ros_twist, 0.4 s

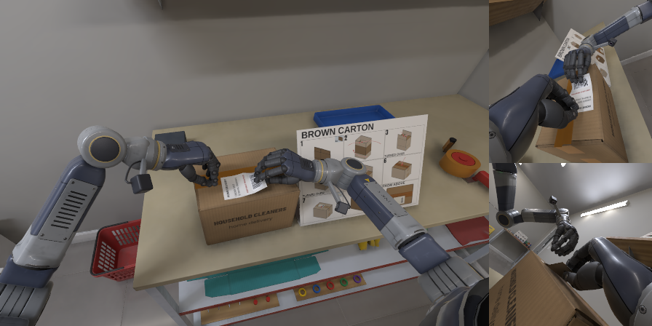R 496 -115 201, 20 86 -47, -7 49 87, 0, tips 15 42 124, 20 53 125, 4 54 125, -12 49 121, -28 52 109. L 480 9 233, 2 -32 -95, -37 88 -30, 0, tips 14 -41 124, 21 -51 126, 4 -50 125, -13 -51 121, -28 -53 109. Base. Head -9 44. Camera 115 -13 646, 70 -11 -70, -16 -99 0

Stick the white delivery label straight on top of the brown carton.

right_twist: {linear: {x: 0.014, y: 0.004, z: -0.002}, angular: {x: -0.11, y: -0.02, z: 0.17}}
right_gripper: {position: 0.001}
right_thumb: {thumb_x: 0.000, thumb_y: 0.000, thumb_z: 0.000}
right_index: {index_x: 0.000, index_y: 0.000, index_z: 0.000}
right_middle: {middle_x: 0.000, middle_y: 0.000, middle_z: 0.000}
right_ring: {ring_x: 0.000, ring_y: 0.000, ring_z: 0.000}
right_little: {little_x: 0.000, little_y: 0.000, little_z: 0.000}
left_twist: {linear: {x: 0.000, y: 0.000, z: 0.000}, angular: {x: 0.00, y: 0.00, z: 0.00}}
left_gripper: {position: 0.000}
left_thumb: {thumb_x: 0.000, thumb_y: 0.000, thumb_z: 0.000}
left_index: {index_x: 0.000, index_y: 0.000, index_z: 0.000}
left_middle: {middle_x: 0.000, middle_y: 0.000, middle_z: 0.000}
left_ring: {ring_x: 0.000, ring_y: 0.000, ring_z: 0.000}
left_little: {little_x: 0.000, little_y: 0.000, little_z: 0.000}
cmd_vel: {linear: {x: 0.000, y: 0.000}, angular: {z: 0.000}}
head: {pan: 0.00, tilt: 0.00}
